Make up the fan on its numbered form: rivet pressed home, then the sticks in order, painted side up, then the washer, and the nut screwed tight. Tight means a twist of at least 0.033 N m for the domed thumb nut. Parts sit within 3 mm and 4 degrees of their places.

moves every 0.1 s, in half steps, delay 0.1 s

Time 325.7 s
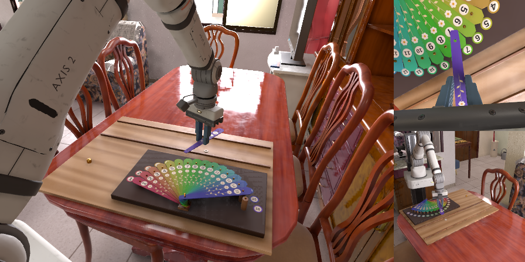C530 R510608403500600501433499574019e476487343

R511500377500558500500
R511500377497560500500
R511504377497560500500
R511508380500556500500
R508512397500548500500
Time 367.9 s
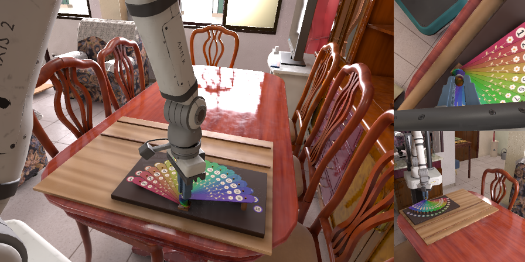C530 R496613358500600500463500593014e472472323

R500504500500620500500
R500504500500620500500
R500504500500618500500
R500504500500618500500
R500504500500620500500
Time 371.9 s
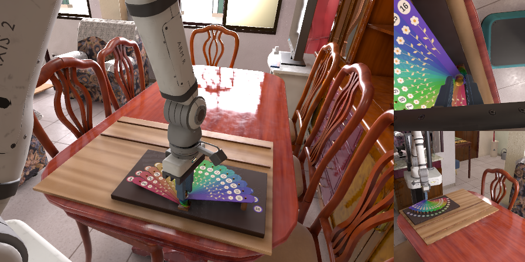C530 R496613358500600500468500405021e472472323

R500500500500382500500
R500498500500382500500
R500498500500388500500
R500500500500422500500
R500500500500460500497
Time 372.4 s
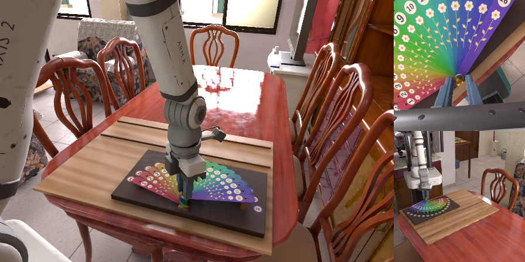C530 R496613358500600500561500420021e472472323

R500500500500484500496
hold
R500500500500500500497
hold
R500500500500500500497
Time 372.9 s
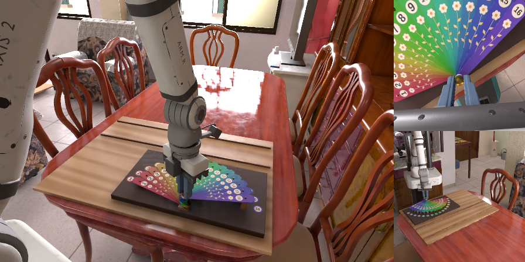C530 R496613358500600500566500425014e472472323

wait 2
R500500500500508500500
R500500500500550500500
R500500500500594500500
R500502500500616500500
R500502500500620500500
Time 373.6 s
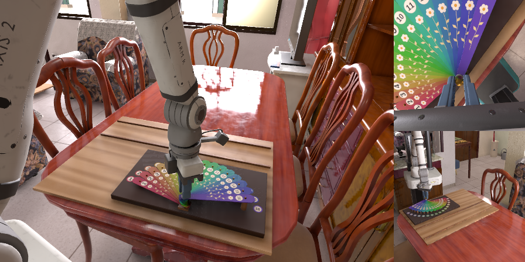C530 R496613358500600500525500403014e472472323

R500502500500620500500
R500502500500620500500
R500504500500620500500
R500504500500620500500
R500504500500620500500
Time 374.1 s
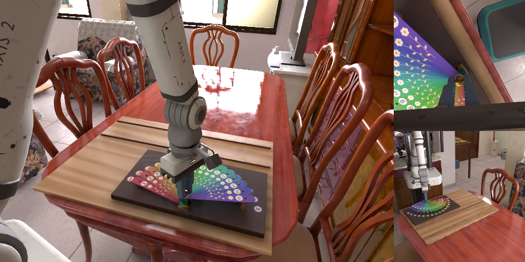C530 R496613358500600500424500435014e472472323

R500504500500620500500
R500504500500620500500
R500504500500620500500
R500504500500620500500
R500504500500618500500
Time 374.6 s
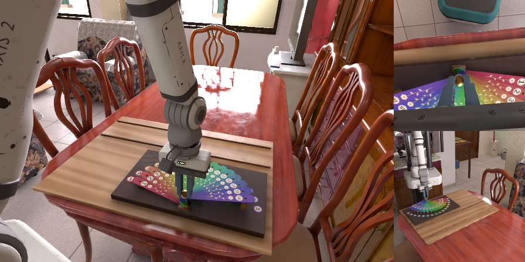C530 R496613358500600500408500540014e472472323

R500504500500618500500
R500504500500620500500
R500504500500620500500
R500504500500620500500
R500504500500620500500
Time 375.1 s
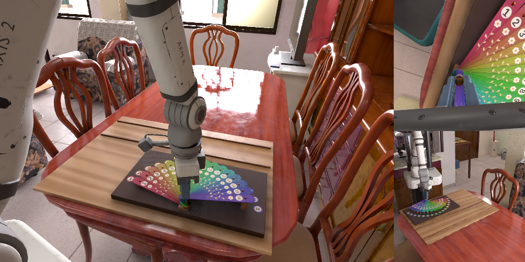C530 R496613358500600500495500600014e472472323

R500504500500620500500
R500504500500620500500
R500504500500620500500
R500504500500620500500
R500504500500620500500
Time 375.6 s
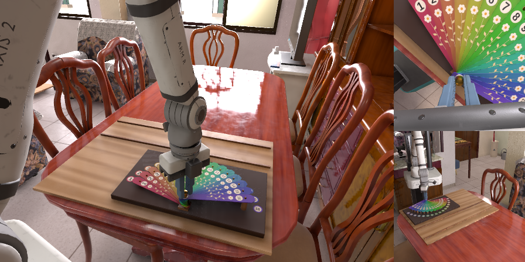C530 R496613358500600500588500548014e472472323

R500504500500620500500
R500504500500612500500
R500504500500570500500
hold
R500504500500504500500
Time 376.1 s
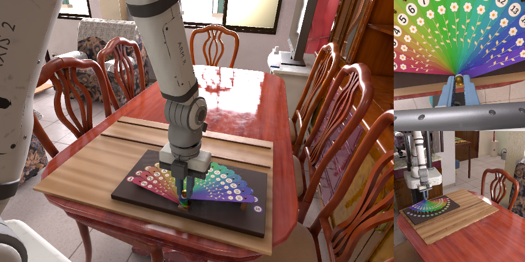C530 R496613358500600500593500464014e472472323

hold
hold
R500504500500498500507
hold
hold
hold
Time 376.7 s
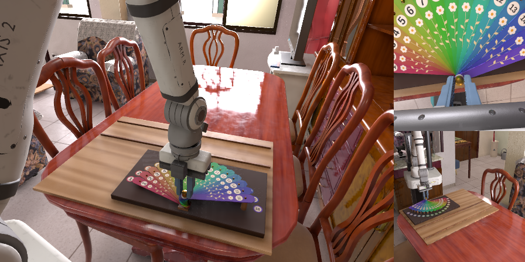C530 R496614358500600500593500464020e472472323

R500500500500492500500
R500500500500452500500
R500500500500410500500
R500498500502390499500
R499498498502386499500
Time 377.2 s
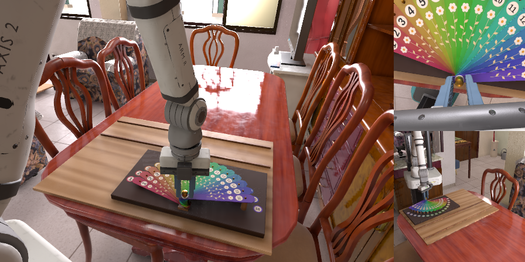C530 R496614358500600500600500508021e472473324

R499498498500386500500
R500500500500386500500
R501500502500386500500
R500500500500386500500
R500498500500386500500
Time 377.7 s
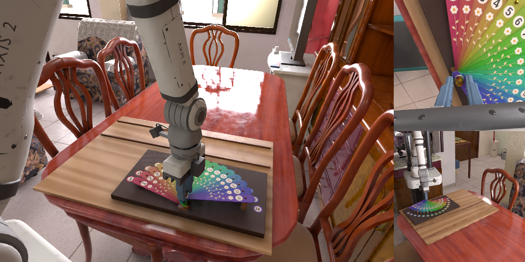C530 R496614358500600501542499591021e472472323

R500498500500386500500
R500498500500386500500
R500500500499386498500
R500500500499386498500
R499500498500386500500
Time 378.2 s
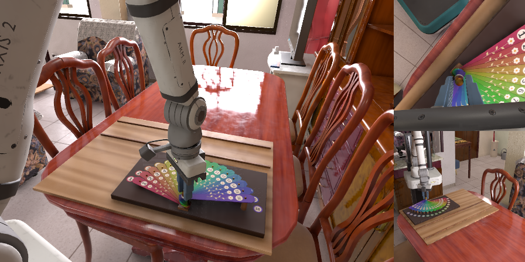C530 R496614358501600500433500574021e472472323

R500498500500386500500
R500498500500388500500
R500498500500386500500
R500500500500392500500
R500500500500424500500
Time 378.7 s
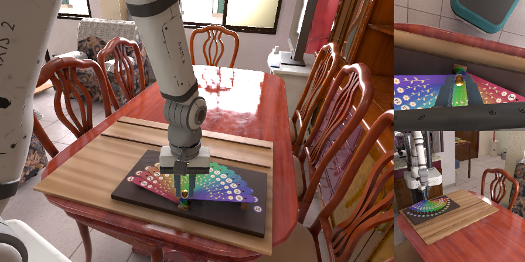C530 R496613358500600500401500488021e472472323

R500500500500460500497
R500500500500484500496
hold
R500500500500500500497
hold
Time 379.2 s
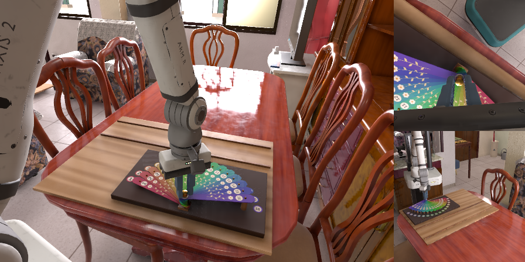C530 R496613358500600500408500461014e472472323

R500498500500502500497
hold
hold
R500498500500508500500
R500500500500548500500
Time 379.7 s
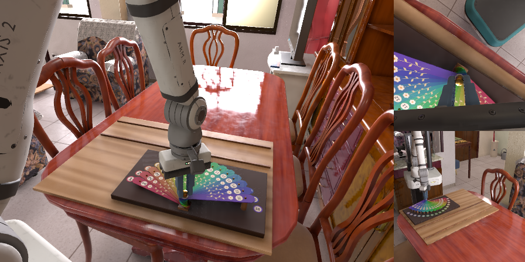C530 R496613358500600500407500463014e472472323

R500500500500590500500
R500500500500612500496
R499500498500618500508
R499502498500618500500
R499502498500618500508
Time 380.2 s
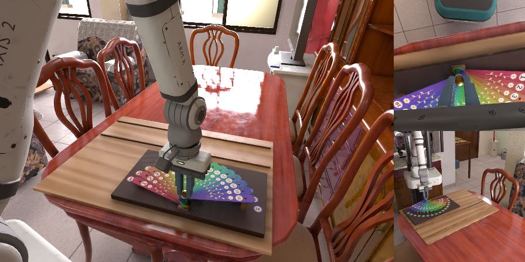C530 R496613358501600501412500547014e472472323

R500502500500618500500
R500502500501616502500
R500502500501616502500
R500502500500618500500
R500502500500618500500
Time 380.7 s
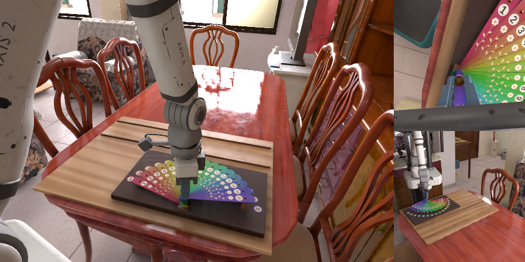C530 R496614358500600500500500600015e472472323

R500502500501618502500
R500502500501618502500
R500502500500618500500
R500502500500618500500
R500502500500618500500
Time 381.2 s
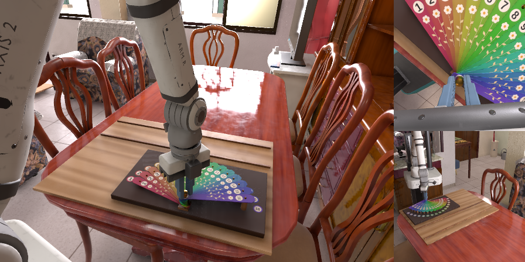C530 R496614358500600500589500547014e472472324

R500502500500618500500
R500500500500608500500
R500500500500568500500
R500500500500526500500
hold
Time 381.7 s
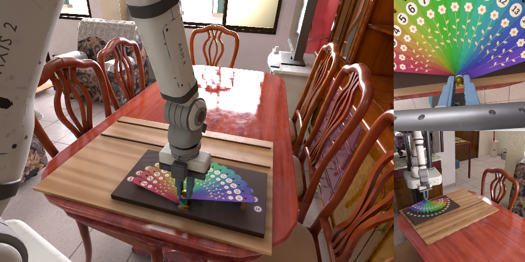C530 R496614358500600500594500465014e472473324

hold
R500500500500500500510
R500500500500500500507
hold
hold
hold
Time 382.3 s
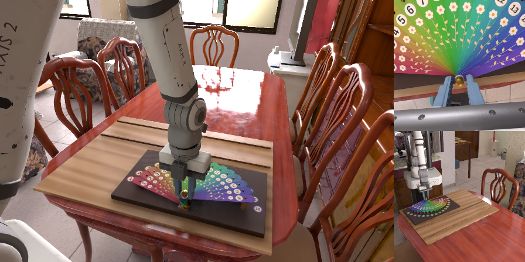C530 R496614358500600500593500465022e472473324

hold
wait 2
R500486500
R500470500500500500519
R499448498
R500432500
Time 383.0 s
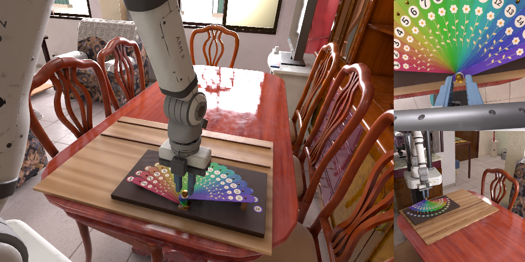C530 R496608358500600500593500464026e469469319

R500420500
R500418500
R500420500
R500426500
R500442500
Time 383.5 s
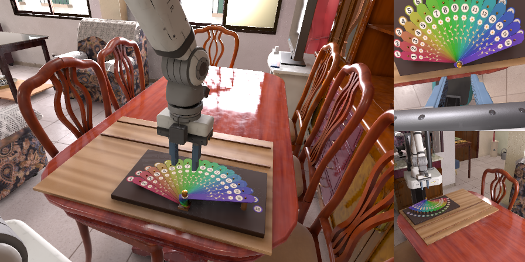C530 R496587358500600501593500464040e459462304

R500462500
R500482500
hold
R500500500
hold
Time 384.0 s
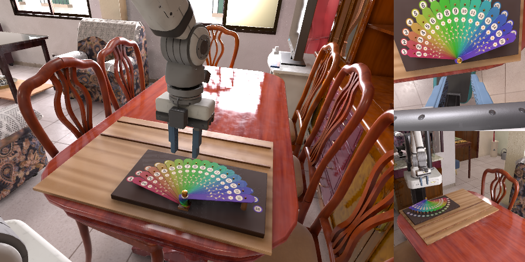C530 R496582358500600500593500464040e457461301

hold
hold
hold
hold
hold
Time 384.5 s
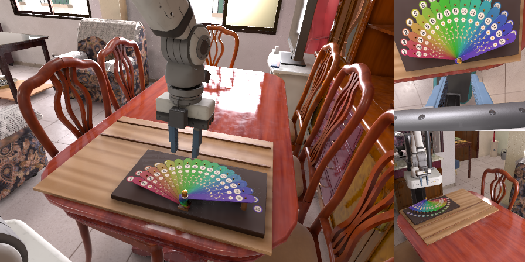C530 R496582358500600500593500464040e457461301

done
